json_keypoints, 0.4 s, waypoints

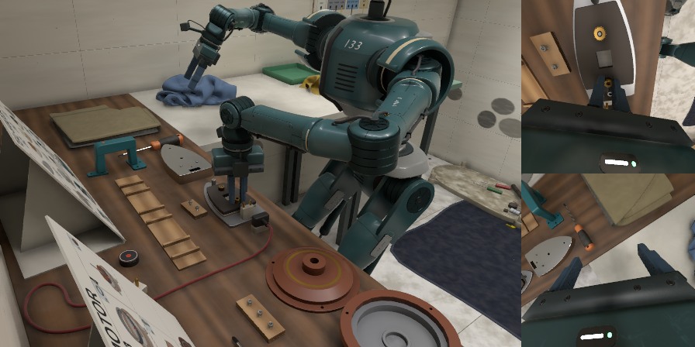R 449 -313 181, 48 -4 -87, -9 -100 0, 100. L 446 169 39, -1 0 -100, -99 12 1, 14. Base. Camera 706 964 558, -32 -82 -48, -94 35 4
{"right": {"points": [391.4, -307.5, 285.9, 455.1, -252.8, 181.2, 443.8, -372.6, 180.9]}, "left": {"points": [447.1, 168.8, 159.1, 429.4, 171.1, 39.2, 463.2, 167.1, 39.0]}, "base": [0.0, 0.0, 0.000]}

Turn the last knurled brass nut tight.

{"right": {"points": [391.3, -307.6, 286.0, 455.0, -252.8, 181.3, 443.7, -372.6, 180.9]}, "left": {"points": [446.9, 168.6, 159.1, 433.6, 176.3, 39.2, 459.0, 161.9, 39.0]}}
